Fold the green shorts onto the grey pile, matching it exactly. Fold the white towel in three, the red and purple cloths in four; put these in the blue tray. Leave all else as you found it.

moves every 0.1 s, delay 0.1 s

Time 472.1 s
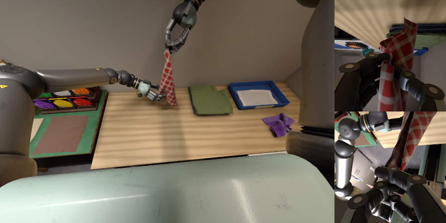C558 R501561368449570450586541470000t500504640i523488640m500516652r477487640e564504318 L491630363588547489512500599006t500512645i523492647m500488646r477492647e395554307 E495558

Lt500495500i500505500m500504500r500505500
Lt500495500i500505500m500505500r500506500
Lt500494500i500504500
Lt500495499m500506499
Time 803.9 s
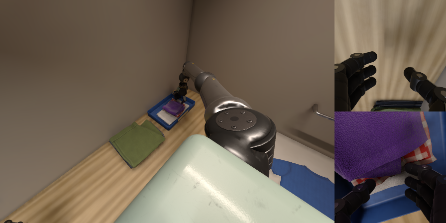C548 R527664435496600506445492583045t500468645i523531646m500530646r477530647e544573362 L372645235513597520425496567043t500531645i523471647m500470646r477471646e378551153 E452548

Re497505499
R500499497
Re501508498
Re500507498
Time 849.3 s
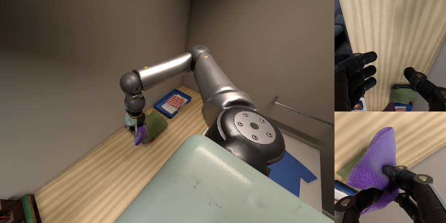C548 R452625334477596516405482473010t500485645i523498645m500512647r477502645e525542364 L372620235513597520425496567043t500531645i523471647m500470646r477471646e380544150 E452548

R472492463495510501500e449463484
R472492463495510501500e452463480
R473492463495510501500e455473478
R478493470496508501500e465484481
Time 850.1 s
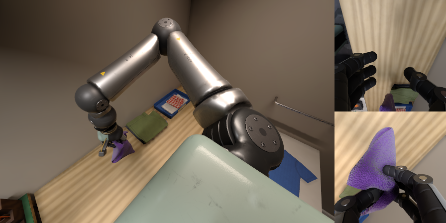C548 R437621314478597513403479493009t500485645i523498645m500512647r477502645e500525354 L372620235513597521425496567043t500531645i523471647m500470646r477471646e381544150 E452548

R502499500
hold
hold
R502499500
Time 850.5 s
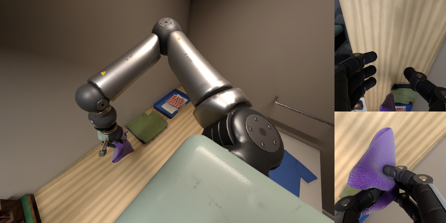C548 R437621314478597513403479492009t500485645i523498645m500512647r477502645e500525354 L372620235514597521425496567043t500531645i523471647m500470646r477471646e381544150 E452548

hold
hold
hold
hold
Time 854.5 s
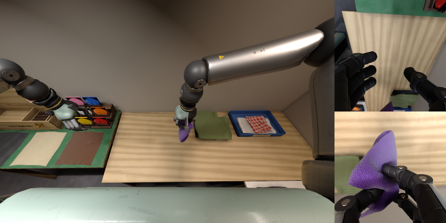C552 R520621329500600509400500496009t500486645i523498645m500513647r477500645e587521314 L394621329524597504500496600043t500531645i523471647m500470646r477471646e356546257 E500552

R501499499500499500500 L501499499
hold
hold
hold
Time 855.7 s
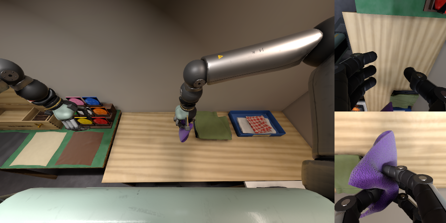C552 R519621329500600509400500496009t500486645i523498645m500513647r477500645e587521314 L394621329524597504500496600043t500531645i523471647m500470646r477471646e356546257 E500552

R501500498
R501504498e499503500 L501503498e501503502
R501510499e499509500 L501510498e501509502
R501516499e499517500 L501516499e501517502
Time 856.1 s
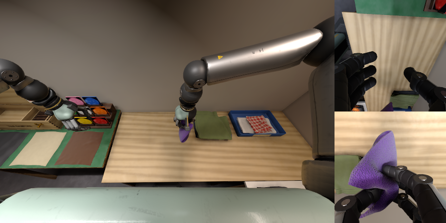C552 R519621329500600509400500496009t500486645i523498645m500513647r477500645e587521314 L394621329524597504500496600043t500531645i523471647m500470646r477471646e356546257 E500552

R501521499e499523501 L501521499e501522503
R501527499e499526502 L501526499e501524503
R501526499e499525502 L501525499e501522502
R501523499e499523501 L501522499e501521502
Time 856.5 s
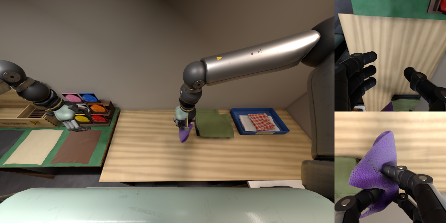C552 R519623329500600508400500496009t500486645i523498645m500513647r477500645e586522315 L394623329524597504500496600043t500531645i523471647m500470646r477471646e356546257 E500552

R502520498e500521500 L501520499e501521502
R502520498e500521500 L501520498e501522502
R501521499e499522501 L501521498e501522502
R501520499e499521501 L501519499e501520502
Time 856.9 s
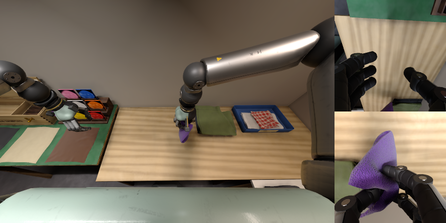C552 R519623329500600509400500496009t500486645i523498645m500513647r477500645e586522315 L394623329524597504500496600043t500531645i523471647m500470646r477471646e356546257 E500552

R501518499e500520500 L501518500e501519502
R501520499e500522500 L501520499e501521502
R501519499e500521500 L501518498e500522502
R501514499e500517499 L501514498e501520502
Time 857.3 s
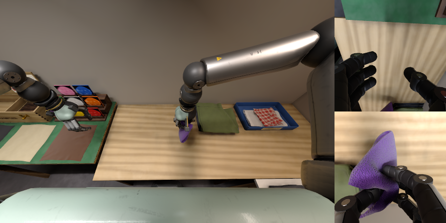C552 R519623329500600509400500496009t500486645i523498645m500513647r477500645e586522315 L394622329524597504500496600043t500531645i523471647m500470646r477471646e356546257 E500552

R501507499e500510499 L501508499e501512502
hold
L502498499
hold
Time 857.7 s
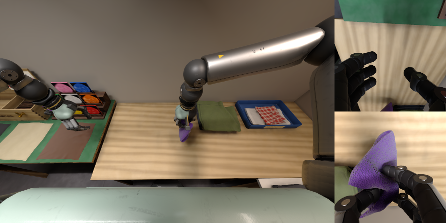C552 R519621329500600509400500496009t500486645i523498645m500513647r477500645e587521314 L394621329524597504500496600043t500531645i523471647m500470646r477471646e356545257 E500552

hold
hold
hold
hold
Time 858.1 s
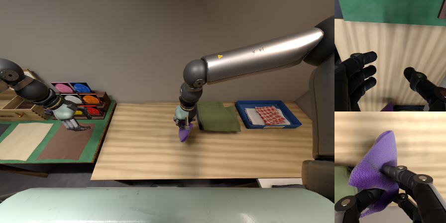C552 R519621329500600509400500496009t500486645i523498645m500513647r477500645e587521314 L394621329524597504500496600043t500531645i523471647m500470646r477471646e356545257 E500552

hold
R497505498500500502500
R494511498500500504500
R493513499499500504500
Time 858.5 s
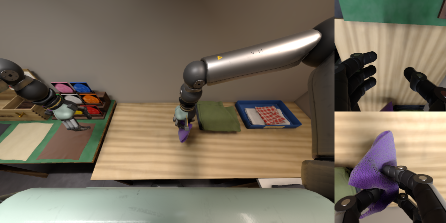C552 R518623329497600508400498496009t500486645i523498645m500513647r477500645e587523315 L394621329524597504500496600043t500531645i523471647m500470646r477471646e356545257 E500552

R493512500499499504500
R493513499500499504500
R493513499500500504500
R493512499500500504500
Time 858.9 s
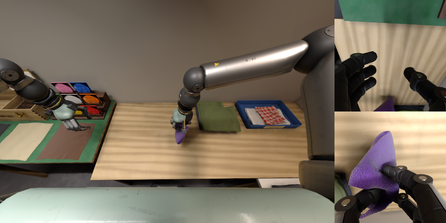C552 R514629329491599507400492495009t500486644i523498645m500513647r477500645e587528316 L394621329524597504500496600043t500531645i523471647m500470646r477471646e356545257 E500552

R492512499500500504500
R490512499499500504500
R487512499499499503500
R485512499499499502500
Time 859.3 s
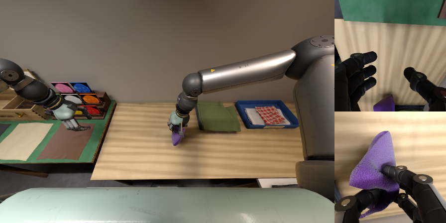C552 R509635329486599506401486495009t500486644i523498645m500513647r477500645e586534318 L394621329524597504500496600043t500531645i523471647m500470646r477471646e356545257 E500552

R485512498499500502500e485509506
R486511499499500502500e488508505
R486511499499499502500e488510505
R486512499498499502500e489512505
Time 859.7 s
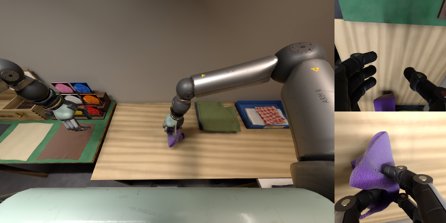C552 R502640329484599504401484495009t500486644i523498645m500513647r477500645e581538320 L394621329524597504500496600043t500531645i523471647m500470646r477471646e356546257 E500552

R486511499498500503500e490510504
R486512499e488511504
R486512499499499502500
R486511499499499502500
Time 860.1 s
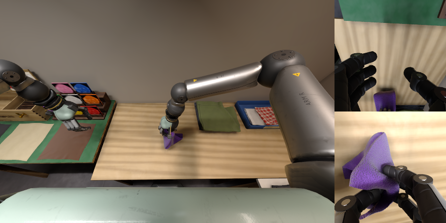C552 R496647329481598501402481496009t500486644i523498645m500513647r477500645e576543322 L394622329524597504500496600043t500531645i523471647m500470646r477471646e356546257 E500552

R488510499499500502500
R492506499
R498501499500500501500
hold
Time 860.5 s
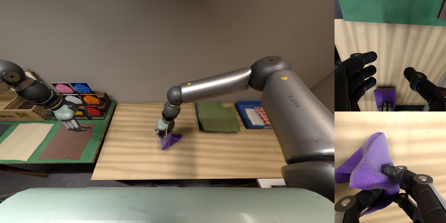C552 R492650329479598500402479496009t500486644i523498645m500513647r477500645e573546322 L394622329524597504500496600043t500531645i523471647m500470646r477471646e356546257 E500552

hold
hold
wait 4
R500500499
R498502499
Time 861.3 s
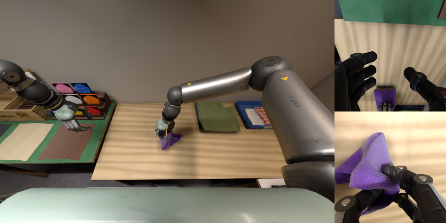C552 R492650329479598500402479496009t500486644i523498645m500513647r477500645e573546322 L394622329524597504500496600043t500531645i523471647m500470646r477471646e356546257 E500552

R496503499
R496503499500500499500
R497503499
R497503499
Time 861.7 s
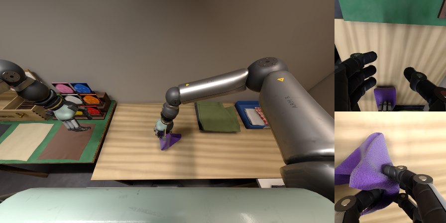C552 R490651329480598500402480496009t500486644i523498645m500513647r477500645e571548323 L394622329524597504500496600043t500531645i523471647m500470646r477471646e356546257 E500552

R496502499500499499500
R496502499
R496502499
R497503499
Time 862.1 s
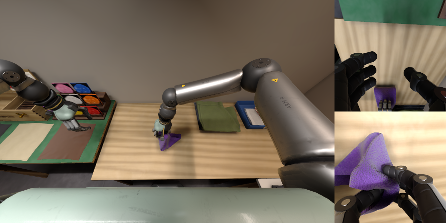C552 R488653329481598500402481496009t500486644i523498645m500513647r477500645e568549323 L394622329524597504500496600043t500531645i523471647m500470646r477471646e356546257 E500552

R496503499500500500500
R496503499
R496502499500500499500
R497502499
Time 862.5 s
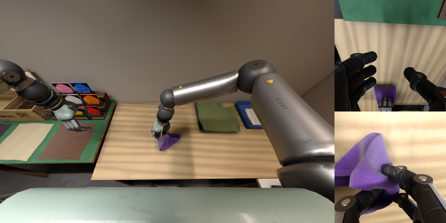C552 R486654329481598500402481496009t500486644i523498645m500513647r477500645e565550323 L394622329524597504500496600043t500531645i523471647m500470646r477471646e356546257 E500552

R497503499
R497503499
R496503499500500499500
R496502499
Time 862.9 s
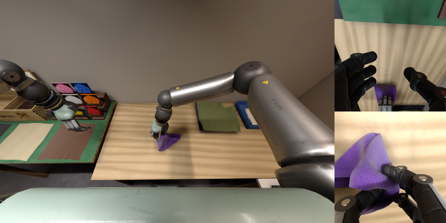C552 R484656329482598500402482496009t500486644i523498645m500513647r477500645e562551324 L394622329524597504500496600043t500531645i523471647m500470646r477471646e356546257 E500552

R496502499
R497503499
R497503499
R497503499500499499500
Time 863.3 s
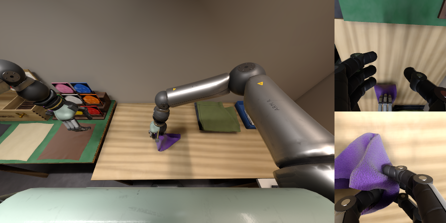C552 R482657329483599500402483496009t500486644i523498645m500513647r477500645e560552324 L394622329524597504500496600043t500531645i523471647m500470646r477471646e356546257 E500552

R496503499
R496502498
R496502499e492499500
R496502499500500499500
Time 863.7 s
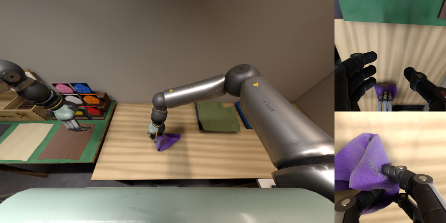C552 R480659328484599499401484495009t500486644i523498645m500513647r477500645e557553324 L394622329524597504500496600043t500531645i523471647m500470646r477471646e356546257 E500552

R496502499
R496502499
R497503499
R497503499500500499500
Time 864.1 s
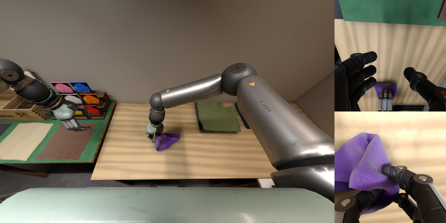C552 R478659328485599499401485495009t500486644i523498645m500513647r477500645e554552324 L394621329524597504500496600043t500531645i523471647m500470646r477471646e356545257 E500552

R496503499
R496503499
R497503499
R497502499501500499500
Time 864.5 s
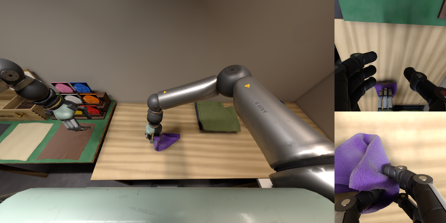C552 R476661328486599499401486496009t500486644i523498645m500513647r477500645e551554323 L394621329524597504500496600043t500531645i523471647m500470646r477471646e356545257 E500552

R496502499
R496502499500500499500
R496502499500499498500
R496502499
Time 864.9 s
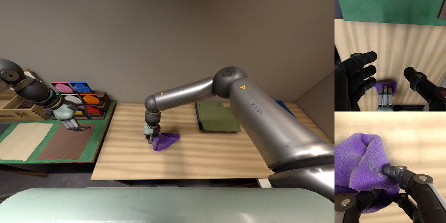C552 R474662328487599500401487496009t500486644i523498645m500513647r477500645e547555323 L394621329524597504500496600043t500531645i523471647m500470646r477471646e356545257 E500552

R496502499500500499500
R496503499500500499500
R496503499500500499500
R496502498500500499500
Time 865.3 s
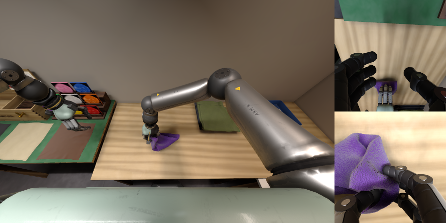C552 R472664328490599500401490495009t500486644i523498645m500513647r477500645e544556322 L394621329524597504500496600043t500531645i523471647m500470646r477471646e356545257 E500552

R496501499500500499500
R496502499500500498500
R496502499
R496502499500500499500
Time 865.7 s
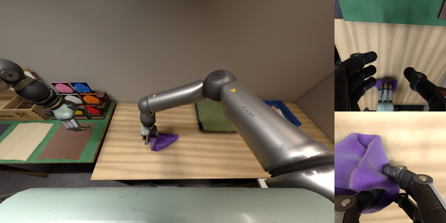C552 R470665328492600500400492496009t500486644i523498645m500513647r477500645e540557321 L394621329524597504500496600043t500531645i523471647m500470646r477471646e356545257 E500552

R496502499500500499500
R496502499
R496502499500499499500
R496503499500500498500
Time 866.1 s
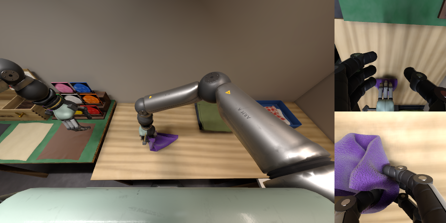C552 R468666328493600499400493496009t500486644i523498645m500513647r477500645e537558320 L394621329524597504500496600043t500531645i523471647m500470646r477471646e356545257 E500552

R496503499
R496502499501500499500
R497502499501499499500
R496502499500499498500
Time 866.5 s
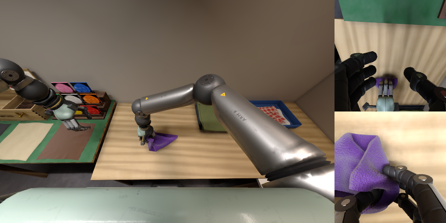C552 R466668328495600500400495496009t500486644i523498645m500513647r477500645e533559319 L394621329524597504500496600043t500531645i523471647m500470646r477471646e357545257 E500552

R496502499
R496502499500500499500
R496502499500500499500
R496502499500500499500
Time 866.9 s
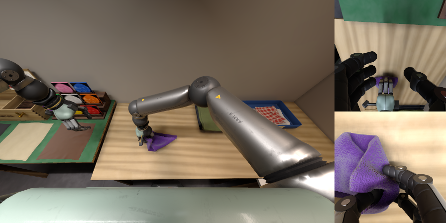C552 R464669328497600500400497495009t500486644i523498645m500513647r477500645e529560318 L394621329524597504500496600043t500531645i523471647m500470646r477471646e357545257 E500552

R496502499500500499500
R495503498500500499500
R496503499500500499500
R497502499501500499500
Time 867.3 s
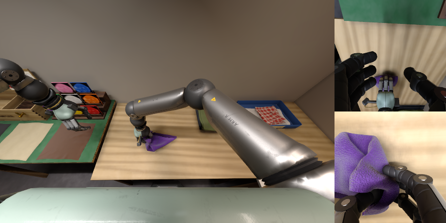C552 R462671328499600499400499495009t500486644i523498645m500513647r477500645e525561316 L394621329524597504500496600043t500531645i523471647m500470646r477471646e357545257 E500552

R499501499501500499500
hold
hold
R501499499 L501499499
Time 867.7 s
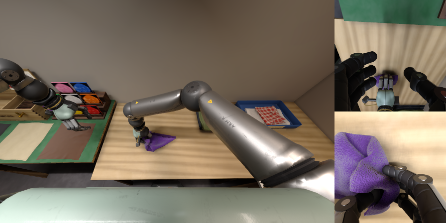C552 R461671328500600500400500495009t500486644i523498645m500513647r477500645e524562315 L394621329524597504500496600043t500531645i523471647m500470646r477471646e357545257 E500552

hold
Rt500520490i500496497m500488495r500495497
Rt500504497i500512501m500501498r500511501
Rt500488500i500526502m500513499r500523502
Rt500483501m500514499r500527502
Rt500480501i500523501m500513499r500522500
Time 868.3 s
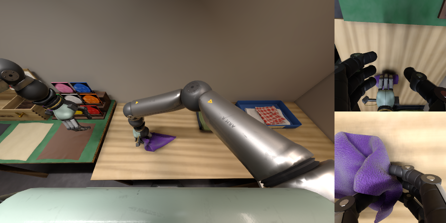C552 R461671328500600500400500495026t500480644i523517646m500523647r477518647e524562315 L394621329524597504500496600043t500531645i523471647m500470646r477471646e357545257 E500552

Rt500483501m500508500r500513500
Rt500488500i500507500m500503500r500504500
Rt500492500m500499500
Rt500499500i500499500m500499500
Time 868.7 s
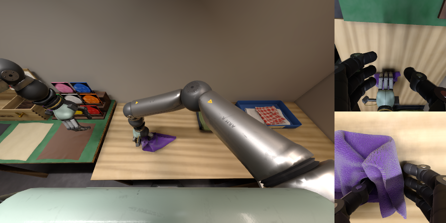C552 R461671328500600500400500495048t500464645i523529646m500530646r477530647e524562315 L394621329524597504500496600043t500531645i523471647m500470646r477471646e357545257 E500552

Rt500510499i500496500m500497500r500497500
Rt500518497i500492499m500493499r500493499
Rt500523494i500490498m500491498r500490498
Rt500517496i500492498m500492498r500491498
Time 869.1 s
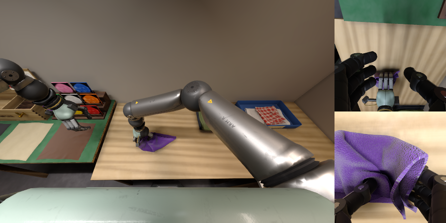C552 R461671328500600500400500495029t500477643i523523646m500524646r477524646e524562315 L394621329524597504500496600043t500531645i523471647m500470646r477471646e357545257 E500552

Rt500507499i500495499m500495499
Rt500500502i500498501m500498501
Rt500496503r500499501
Rt500496502r500500501
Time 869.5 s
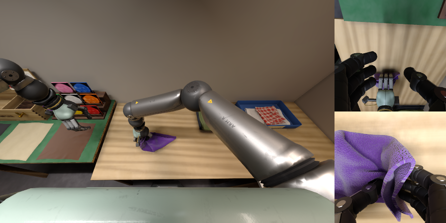C552 R461671328500600500400500495019t500483642i523518645m500520646r477519645e524562315 L394621329524597504500496600043t500531645i523471647m500470646r477471646e357545257 E500552

Rt500497502
Rr500500501
Rt500498501
Rt500498501
Ri500500501
Rm500500501
R502500499
hold
Ri500499500m500499500
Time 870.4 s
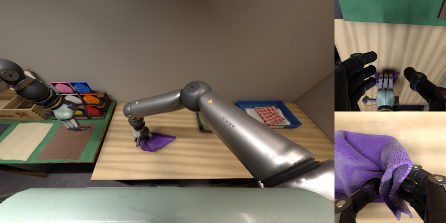C552 R461671328500600500400500495023t500479645i523518647m500520647r477519647e524562315 L394621329524597504500496600043t500531645i523471647m500470646r477471646e357545257 E500552

hold
hold
hold
Rr500499500
R501497499
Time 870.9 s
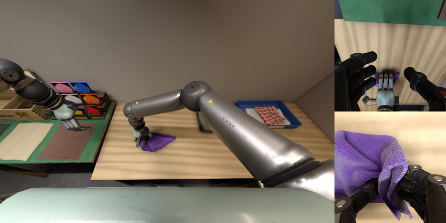C552 R461671328500600500400500495022t500479645i523518647m500519647r477519647e524562315 L394621329524597504500496600043t500531645i523471647m500470646r477471646e357545257 E500552

R501488500
R502479500
R502475499
R501474499
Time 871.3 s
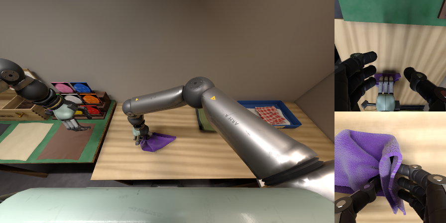C552 R461664329500600500400500495023t500479645i523518647m500519647r477519646e526557317 L394621329524597504500496600043t500531645i523471647m500470646r477471646e357545257 E500552

R501473499
R503475498499501500500t500497500i500505500m500503500r500504500
R510478495t500493500i500508500m500507500r500507500
R519481493500500501500t500491500i500511500m500509500r500510500
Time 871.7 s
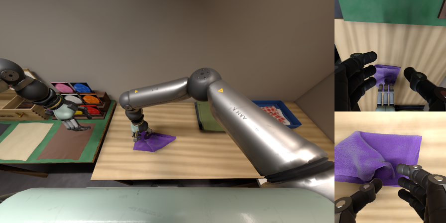C552 R463654328500600500400500496027t500477645i523521647m500522647r477521646e530551319 L394621329524597504500496600043t500531645i523471647m500470646r477471646e357545257 E500552

R523483491500500502500
R524483491500500502500
R523483491m500502500
R522483491500500501500
